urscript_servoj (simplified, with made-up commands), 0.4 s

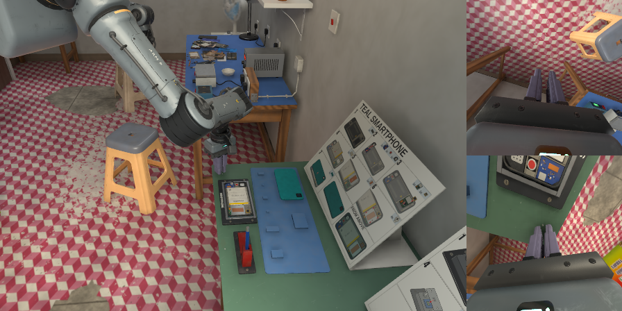R joints 1 44 -20 90 -72 -46 21, 340 -370 14, 0 0 -100, -95 33 0, 9. L joints 74 18 -102 85 -72 -13 119, 455 71 137, -1 0 -100, 62 79 -1, 15. Torso joints 588. Base. Camera -405 -906 721, 68 44 -58, 56 -83 3
right: servoj([0.0167, 0.7713, -0.3463, 1.5771, -1.2567, -0.8029, 0.3584])
right: rq_move(231)
left: servoj([1.2927, 0.3120, -1.7770, 1.4835, -1.2570, -0.2314, 2.0686])
left: rq_move(215)
set_torso([0.588])
set_base([0.000, 0.000, 0.0000])

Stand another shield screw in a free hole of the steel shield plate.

right: servoj([0.0154, 0.7707, -0.3495, 1.5693, -1.2424, -0.8016, 0.3452])
right: rq_move(229)
set_base([0.000, 0.000, -0.0002])
